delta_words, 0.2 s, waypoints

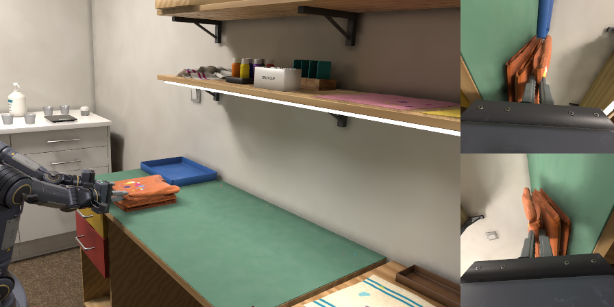R -384 553 1496, 65 18 74, -14 98 -11, 7. L -461 554 1601, 90 17 40, 14 -99 10, 7. Base. Camera 615, 1 24 97, 100 -4 0

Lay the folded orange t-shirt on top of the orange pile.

R left 4 down 2 near 2 tipaway 0 close 1 L left 4 down 3 near 2 tipaway 0 close 2 B500500500
